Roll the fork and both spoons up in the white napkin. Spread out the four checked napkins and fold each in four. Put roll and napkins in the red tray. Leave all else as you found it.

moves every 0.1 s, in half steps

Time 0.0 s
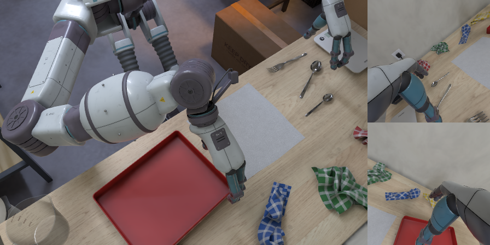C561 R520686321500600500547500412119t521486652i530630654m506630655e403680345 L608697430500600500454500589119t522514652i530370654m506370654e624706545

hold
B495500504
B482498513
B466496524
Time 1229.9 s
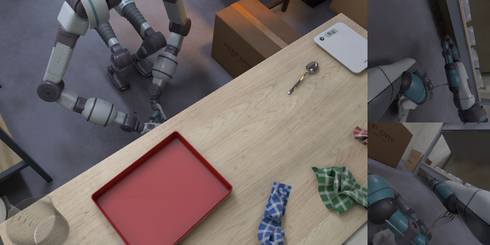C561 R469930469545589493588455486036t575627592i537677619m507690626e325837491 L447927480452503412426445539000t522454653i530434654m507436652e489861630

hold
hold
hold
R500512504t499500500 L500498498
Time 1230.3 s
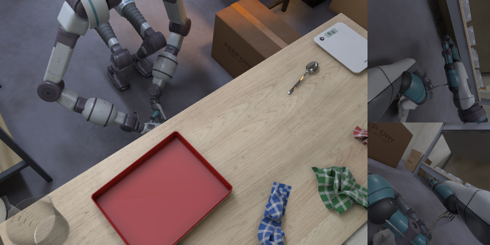C561 R469930469545589493588455486035t573628592i537677619m507690626e325837491 L447927480452503412426445539000t522454653i530434654m507436652e489861630

hold
R499514506 L500500498
R499514506 L500500498
R499514506t499500500
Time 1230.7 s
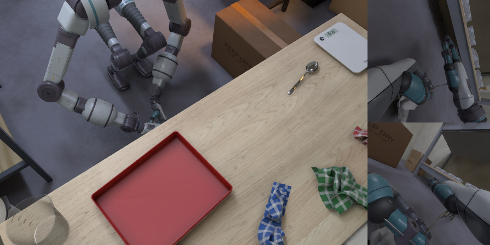C561 R469931469545589494588455486035t572628592i537677619m507690626e325837491 L447927480452503412426445539000t522454653i530434654m507437652e489861630

L500498498
Rt498501500
Rt502500500
Rt501500500
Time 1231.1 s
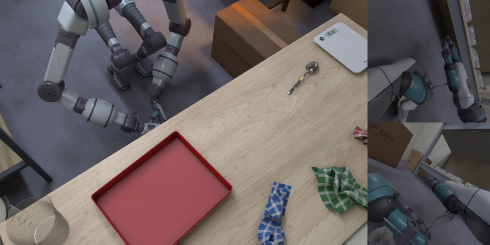C561 R469931469545589494588455486035t572628592i537677619m507690626e325837491 L447927480452503412426445539000t522454653i530434654m507437652e489860630

Rt501499500
hold
hold
Rt499501500
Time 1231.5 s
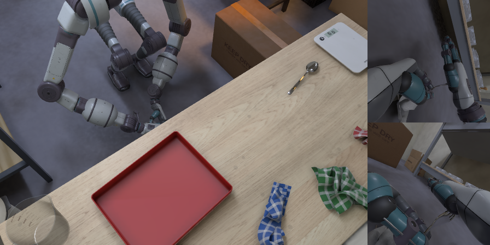C561 R469931469545589493588455486035t572628592i537677619m507690626e325837491 L447927480452503412426445539000t522454653i530434654m507437652e489860630

Rt503499500
Rt499501500
Rt500500501
Rt499500500
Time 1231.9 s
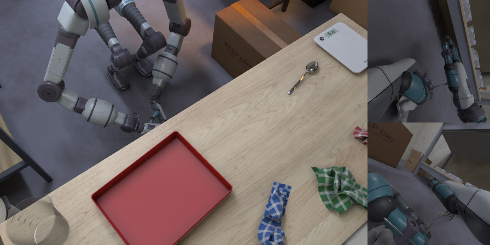C561 R469931469545589494588455486035t573628592i537677619m507690626e325837491 L447927480452503412426445539000t522454653i530434654m507437652e489860630

Rt501500500
Rt500500499
Lt503474488
Rt499500500 Lm500504499
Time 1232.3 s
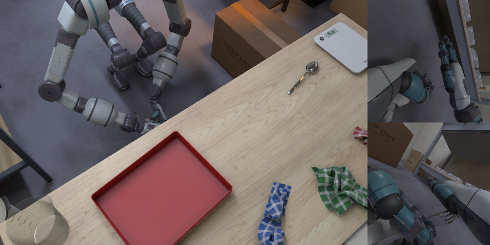C561 R469932470546589492587454486035t572628591i537677619m507690626e326838493 L447927480452502413426446540000t522447651i530436654m507439651e490861630

Rt499501500
hold
Lt504474488
Rt500500501 Li498521491
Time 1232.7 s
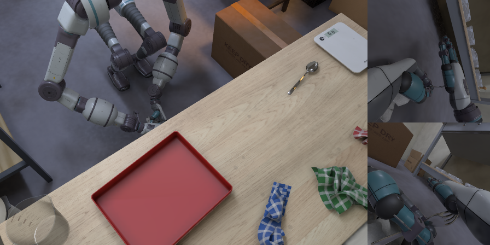C561 R469932470546588492587453486035t573628591i537677619m507690626e325839493 L447927480451502413426446540000t522447651i531436654m507439651e490861630

Rt501499501
Rt498500501
Rt496501500 Lt504473488m500504498
Rt500500499 Li498521490
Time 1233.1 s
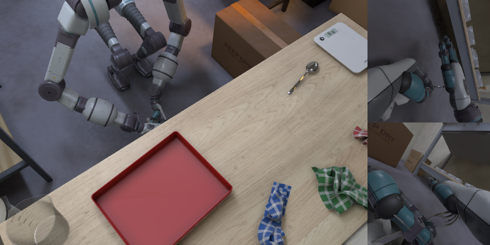C561 R469932470546588492587453486035t571628592i537677619m507690626e325839493 L447927480451502413426446540000t522447651i531436654m507440651e490861630

Rt501500500 Li498522490m500505498
Rt500501500
Rt499500500
Rt501500500 Lt505472487i501523489
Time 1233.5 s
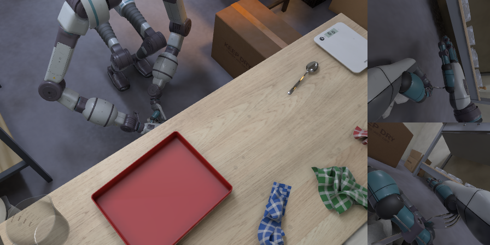C561 R469932470546588492587453486036t575627592i537677619m507690626e325839493 L447927480451502413426446540000t520447652i528435655m506440651e490861630

Rt495502500
Rt492503500
Rt496501500
Rt501499500
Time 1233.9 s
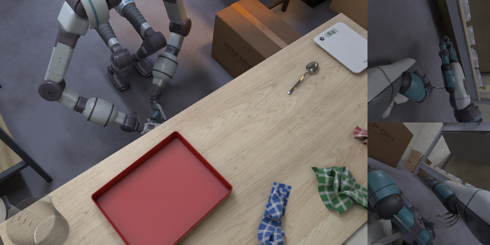C561 R469932470546588492587453486034t569629592i537677619m507690626e325839493 L447927480451502413426446540000t520447652i528436655m506440651e490861630

Rt503499500
Rt501500500
hold
Rt501500500
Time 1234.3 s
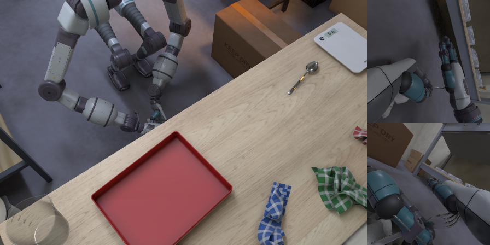C561 R469932470546588492587453486035t571628592i537677619m507690626e325839493 L447927480451502413426446540000t520447652i528436655m506440651e490861630

hold
Rt502500500
Rt502499500
Rt501500500
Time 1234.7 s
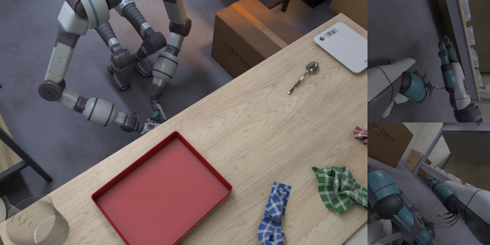C561 R469932470546588492587453486036t574627592i537677619m507690626e325839493 L447927480451502413426446540000t520447652i528436655m506440651e490861630

Rt499500500
hold
Rt497501500
Rt493503500
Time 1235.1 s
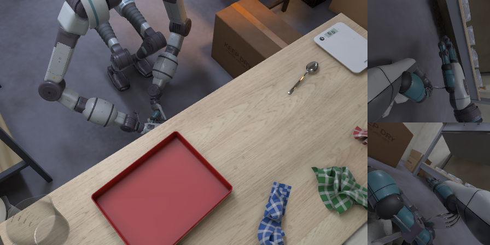C561 R469932470546588492587453486036t574627592i537677619m507690626e325839493 L447927480451502413426446540000t520447652i528436655m506440651e490861630

Rt497502500
hold
Rt501499499
Rt497501500
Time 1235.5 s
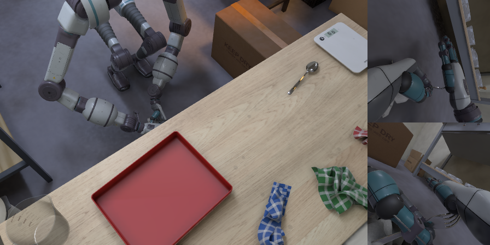C561 R469932470546588492587453486036t575627591i537677619m507690626e325839493 L447927480451502413426446540000t520447652i528436655m506440651e490861630

R500492500t493502500
R500480500t491503501
R498468500t498501500
R498460500t501500500
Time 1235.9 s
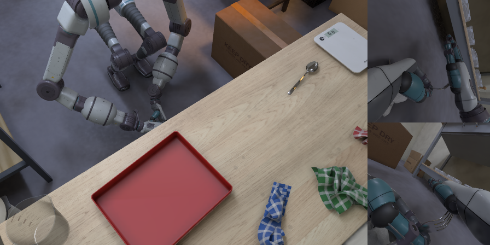C561 R469929470546588492587453486034t568629592i537677619m507690626e324838494 L447927480451502413426446540000t520447652i528436655m506440651e490861630

R500458500t503499500
R500460502t503499500
R494466499t502499500
R486468495
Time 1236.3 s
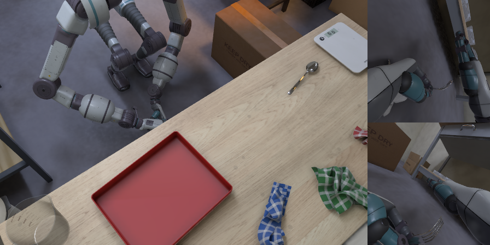C561 R468919470546588492587453486035t572628592i537677619m507690626e320835494 L447927480451502413426446540000t520447652i528436655m506440651e490861630

R479470490
R471472487
R465474485
R465478485
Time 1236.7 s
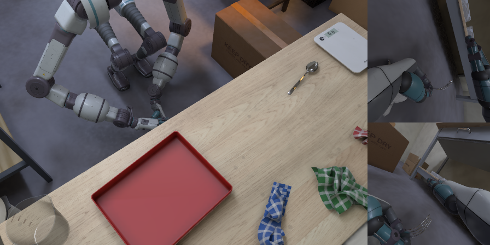C561 R461913467546588492587453486035t572628592i537677619m507690626e314830492 L447927480451502413426446540000t520447652i528436655m506440651e490861630

R469482485
R473488487
R484492495
R494498497
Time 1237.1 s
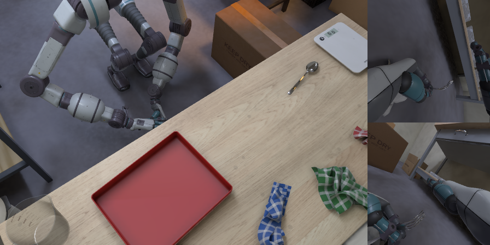C561 R457911465546588492587453486035t572628592i537677619m507690626e310824489 L447927480451502413426446540000t520447652i528436655m506440651e490861630

R500500500
hold
hold
R494488497501498506500
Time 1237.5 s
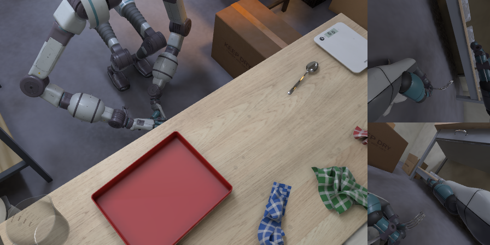C561 R457911465546588492587453486035t572628592i537677619m507690626e310824489 L447927480451502413426446540000t520447652i528436655m506440651e490861630

R490474495503494512500
R489462491504492518500
R487458489504492522500
R487454491504490526500
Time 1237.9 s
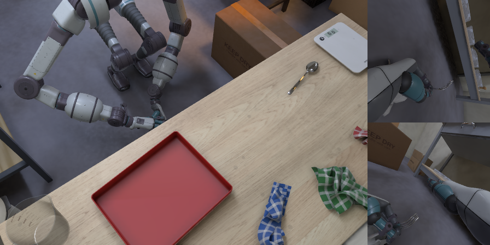C561 R454904463533594496594467489035t572628592i537677619m507690626e309816480 L447927480451502413426446540000t520447652i528436655m506440651e490861630

R487454493503490528500
R488460495503490528500
R492468499502488526500
R496474502500488524500
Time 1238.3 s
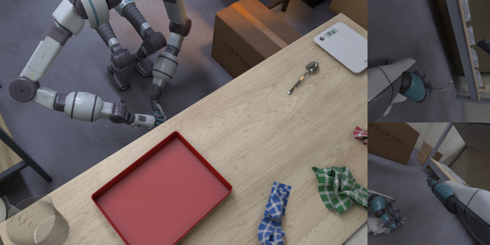C561 R451896463514599499599486497035t572628592i537677619m507690626e311806468 L447927480452502413426446540000t520447652i528436655m506440651e490861630

R499480506498490524500
R501486508496490526500
R503486508494490526500
R503486510490490525500
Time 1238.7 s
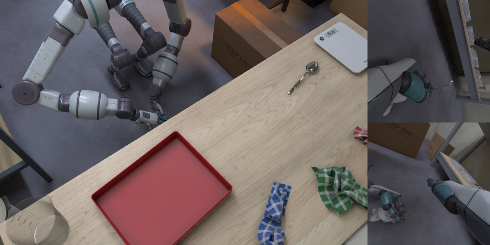C561 R450893464497600495600504504035t572628592i537677619m507690626e316806463 L447927480452502413426446540000t520447652i528436655m506440651e490861630

R503488512488488525500
R503488512486488525500
R503490512486488525500
R503490514484488525500
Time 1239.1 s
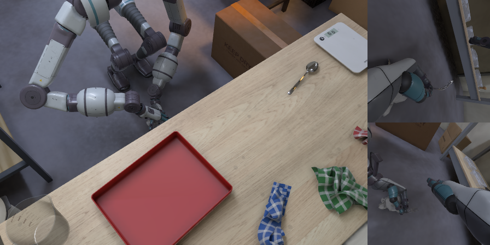C561 R450891466480597484597522511035t572628592i537677619m507690626e324809460 L447927480452502413426446540000t520447652i528436655m506440651e490861630

R503492512484490525500
R503494512486490523500
R503494512486490519500
R503494512486492517500
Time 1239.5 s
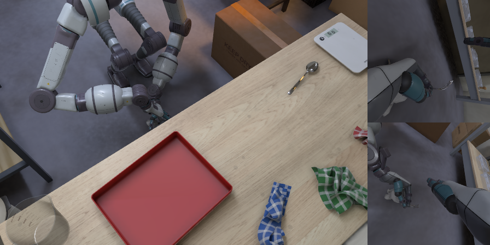C561 R449889468468590472591537515035t572628592i537677619m507690626e333814458 L447927480451502413426446540000t520447652i528436655m506440651e490861630

R503496510487494515500
R503498508489494513500
R501500506491494509500
R502500504495496506500
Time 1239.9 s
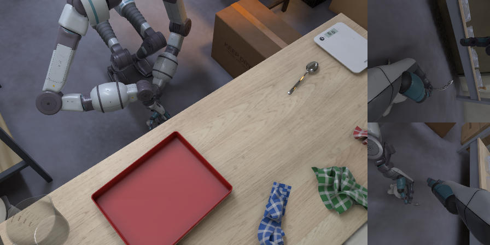C561 R450888469462585464588545516035t572628592i537677619m507690626e339818458 L447927480451502413426446540000t520447652i528436655m506440651e490861630

hold
R500500500
hold
hold
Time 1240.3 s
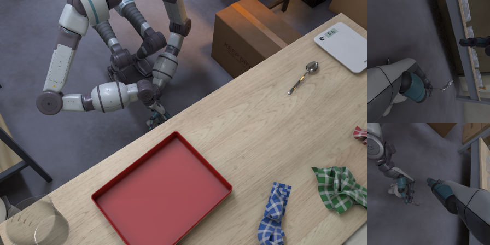C561 R450888469461585464587546516035t572628592i537677619m507690626e339818457 L447927480451502413426446540000t520447652i528436655m506440651e490861630

Rt501500500i500499501
Rt515489507i499493508m499496504
Rt527457527i496480519m499481515
Rt513422548i494463528m499466522
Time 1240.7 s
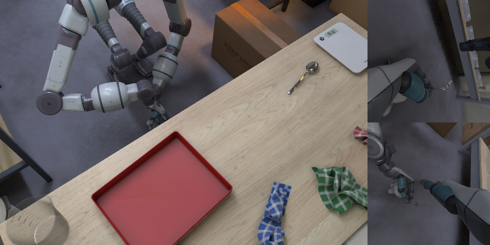C561 R450888469461585464587546516042t588614601i536669629m506683632e339818457 L447927480451502413426446540000t520447652i528436655m506440651e490861630

Rt470397554i494464524m500458520
Rt431404535m500467513
Rt435435512i499487506m500477506
Rt466468498m500487502 Lt505473487i501522490
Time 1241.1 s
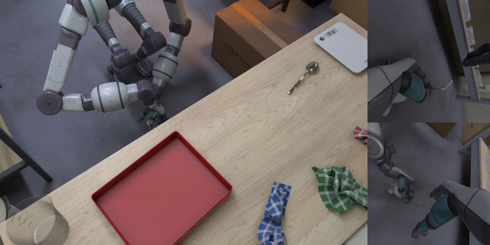C561 R450888469461585464587546516119t531494655i530632653m506635654e339818457 L447927480451502413426446540000t520447652i528436655m506440651e490861630

Rt486487496i500497501m500493501 Lt504474486i501521490m500504498
Rt493495498 Lt505473487
hold
hold
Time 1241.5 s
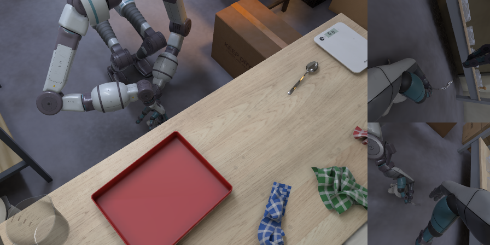C561 R450888469461585464587546516119t522486652i530630653m506630655e339818457 L447927480451502413426446540000t519447651i525436654m506440651e490861630

Lt506472487
hold
Lt506471487i503522490m501505498
hold
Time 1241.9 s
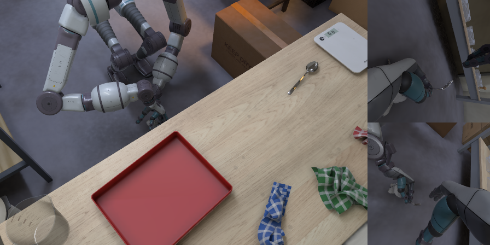C561 R450888469461585464587546516119t521486652i530630653m506630655e339818457 L447927480451502413426446540000t520446651i529436655m506440652e490861630

Li502523490
hold
hold
Li500522489
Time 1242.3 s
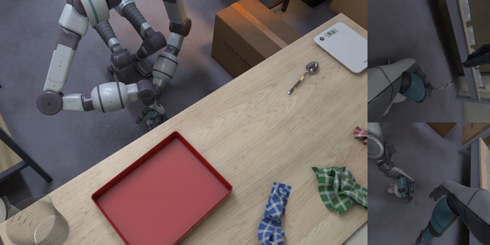C561 R450888469461585464587546516119t521486652i530630653m506630655e339818457 L447927480451502413426446540000t520446651i528435655m506440652e490861630

hold
Li500524489
hold
hold
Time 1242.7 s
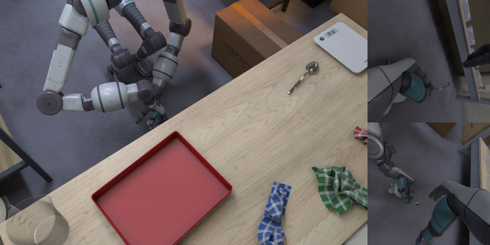C561 R450888469461585464587546516119t521486652i530630653m506630655e339818457 L447927480451502413426446540000t521446651i530436655m506440652e490861630

hold
hold
hold
hold
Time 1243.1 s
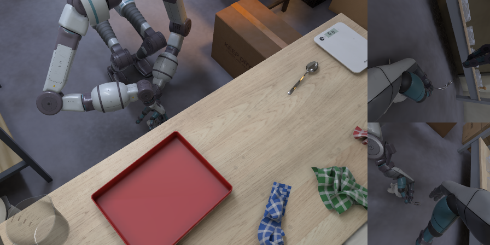C561 R450888469461585464587546516119t521486652i530630653m506630655e339818457 L447927480451502413426446540000t521446651i530436655m506440652e490861630

hold
hold
hold
hold
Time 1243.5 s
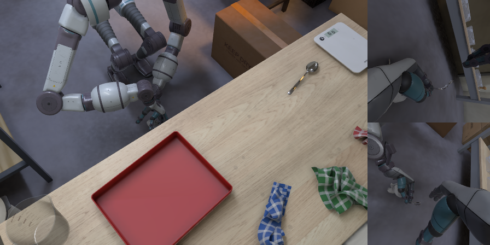C561 R450888469461585464587546516119t521486652i530630653m506630655e339818457 L447927480451502413426446540000t521446651i530436655m506440652e490861630

hold
hold
hold
hold
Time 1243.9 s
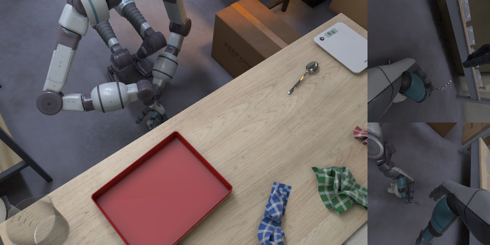C561 R450888469461585464587546516119t521486652i530630653m506630655e339818457 L447927480451502413426446540000t521446651i530436655m506440652e490861630

hold
hold
hold
hold
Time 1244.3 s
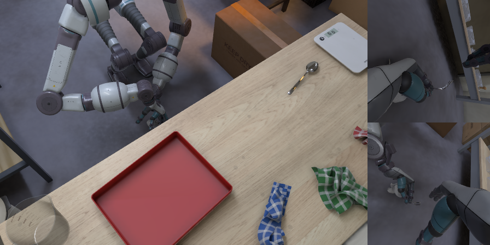C561 R450888469461585464587546516119t521486652i530630653m506630655e339818457 L447927480451502413426446540000t521446651i530436655m506440652e490861630

hold
hold
hold
R502502502t500508502i500494501m500498500
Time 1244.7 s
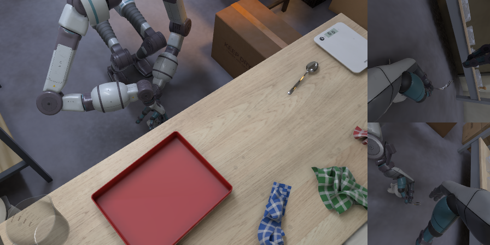C561 R450888469461585464587546516119t521486652i530629653m506630655e339818457 L447927480451502413426446540000t521446651i530436655m506440652e490861630

R501504506500500498500t500512502i500490501m500494500
R501506508t500513501i500489501m500491500
R501508510500498496500t500512500i500490500m500490500
R501508510t500510500i500490500m500489500
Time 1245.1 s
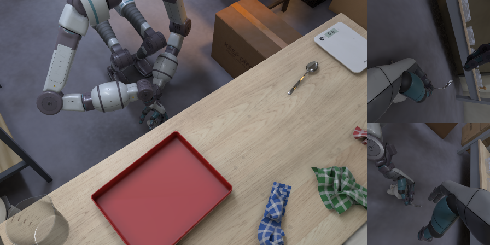C561 R450890471463586464588545517094t522503653i530615655m506619655e339818458 L447927480451502413426446540000t521446651i530436655m506440652e490861630

R499510510498498496500t500510500i500489500m500489500
R501510510t500511500i500489500m500489500
R501510510500498496500t500511500i500489500m500490500
R501510510500498496500t500510500i500490500m500489500
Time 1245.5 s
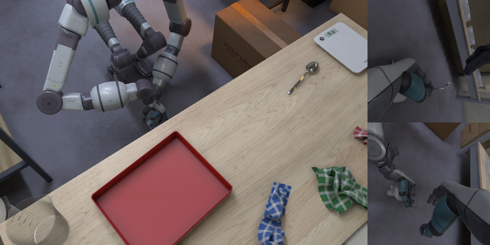C561 R450892473466586463589543517067t522516653i530601655m506606655e338819460 L447927480451502413426446540000t521446651i530436655m506440652e490861630

R501512510500498496500t500509500i500490500m500489500
R501514512500498496500t500508500i500489500m500489500
R501514512500498496500t500508500i500489500m500489500
R501514512498498496500t500509500i500489500m500489500
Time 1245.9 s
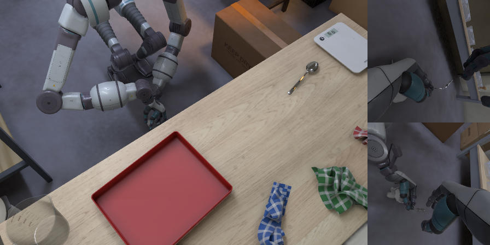C561 R451895476469587462590540519043t522526653i530587655m506591655e337820461 L447927480451502413426446540000t521446651i530436655m506440652e490861630

R501514510499498494500t500510500i500495500m500489500
R501514510t500508500i500495500m500495500
R499514508500500496500t500504500m500495500
R501516510500498496500t500501499m500498499
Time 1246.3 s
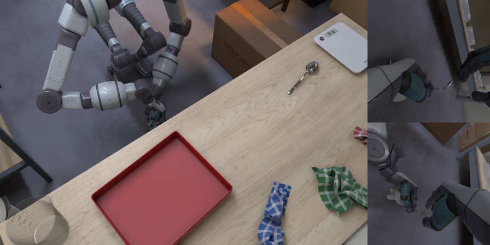C561 R451898478472588462591537519027t522534654i530581655m506582655e336822463 L447927480451502413426446540000t521446651i530436655m506440652e490861630

R499516510500498496500t500508498i500494499m500495499
R501514508t500501500i500499500m500499500
R499514506498498498500t500505499i500497499m500499500
R499516506498498496500t500497501i500503501
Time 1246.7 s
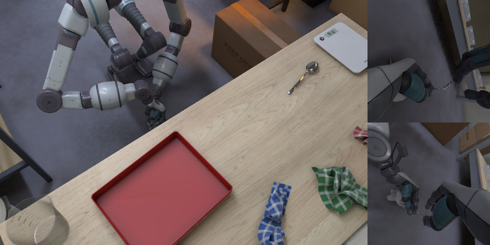C561 R451901479474588461591536520020t522539652i530577654m506580654e335823465 L447927480451502413426446540000t521446651i530436655m506440652e490861630

R499516506i500502500
R502514504e500500500
R502514504
R500514502
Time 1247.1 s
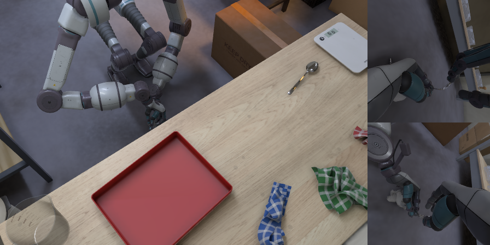C561 R451904480475589461592535520024t522536653i530580654m506580654e335823465 L447927480451502413426446540000t521446651i530436655m506440652e490860630

R500514502
R498514498
R498516496
R497518494
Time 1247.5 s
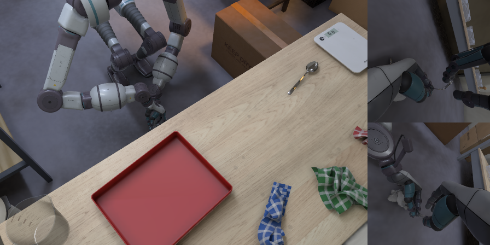C561 R451907480475589461592535520024t522536653i530580654m506580654e334824466 L447927480451502413426446540000t521446651i530436655m506440652e490860630

R497518494
R495518491
R495516491
R495516491
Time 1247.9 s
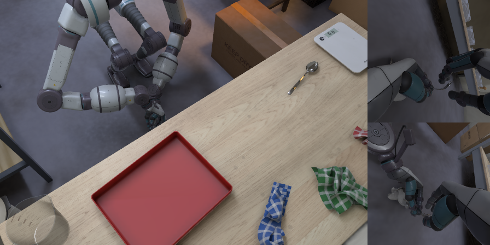C561 R450911478475589461592535520024t522536653i530580654m506580654e334824467 L447927480451502413426446540000t521446651i530436655m506440652e490860630

R495516491
R495516491
R495512493
R497510494
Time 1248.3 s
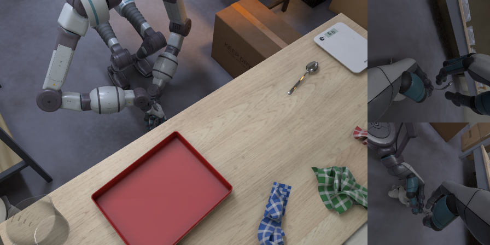C561 R449914476475589461592535520024t522536653i530580654m506580654e333824467 L447927480451502413426446540000t521446651i530436655m506440652e490860630

R496508496
R498504498
hold
hold
